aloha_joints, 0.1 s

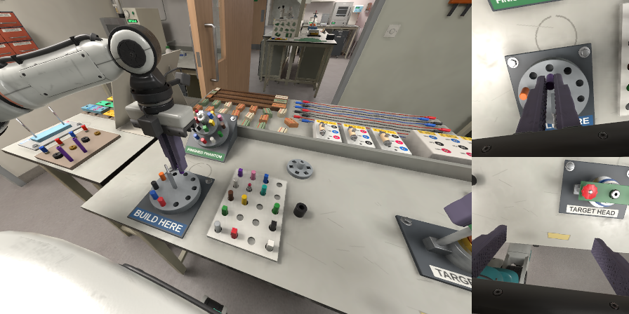R joints 128 59 -89 114 -57 111 -118, 334 -261 203, 0 0 -100, 0 -100 0, 128. L joints 102 66 -83 121 104 -103 60, 366 280 79, 0 -1 -100, 5 -100 1, 12. Torso joints 309. Base. Head 21 43. Camera 147 30 383, 68 27 -68, 36 -93 0
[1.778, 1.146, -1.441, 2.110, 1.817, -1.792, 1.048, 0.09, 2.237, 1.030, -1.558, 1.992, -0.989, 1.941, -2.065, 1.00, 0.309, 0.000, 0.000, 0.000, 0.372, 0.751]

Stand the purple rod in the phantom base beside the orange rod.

[1.751, 1.217, -1.445, 2.107, 1.779, -1.791, 0.968, 0.05, 2.236, 1.031, -1.558, 1.992, -0.991, 1.941, -2.066, 1.00, 0.309, 0.000, 0.000, 0.000, 0.373, 0.751]
